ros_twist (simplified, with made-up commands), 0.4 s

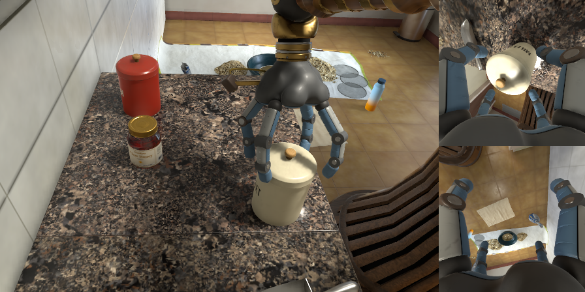R 531 -451 264, 10 0 -100, 71 -70 7, 195, tips 0 -110 179, 109 0 179, 0 109 179, -109 0 179. L 559 382 127, -13 37 -92, 87 -40 -28, 137, tips 0 79 179, 78 0 179, 0 -78 179, -78 0 179. Camera 628 849 554, 9 -74 -67, -98 -18 6

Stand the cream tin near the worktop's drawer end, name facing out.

right_twist: {linear: {x: 0.000, y: 0.001, z: 0.000}, angular: {x: 0.00, y: 0.00, z: 0.00}}
right_gripper: {position: 0.195}
right_thumb: {thumb_x: 0.000, thumb_y: 0.000, thumb_z: 0.000}
right_index: {index_x: 0.000, index_y: 0.000, index_z: 0.000}
right_middle: {middle_x: 0.000, middle_y: 0.000, middle_z: 0.000}
right_ring: {ring_x: 0.000, ring_y: 0.000, ring_z: 0.000}
left_twist: {linear: {x: -0.006, y: 0.021, z: -0.116}, angular: {x: 0.00, y: -0.01, z: 0.08}}
left_gripper: {position: 0.129}
left_thumb: {thumb_x: 0.000, thumb_y: -0.016, thumb_z: -0.001}
left_index: {index_x: -0.022, index_y: 0.000, index_z: -0.001}
left_middle: {middle_x: 0.000, middle_y: 0.022, middle_z: -0.001}
left_ring: {ring_x: 0.022, ring_y: 0.000, ring_z: -0.001}
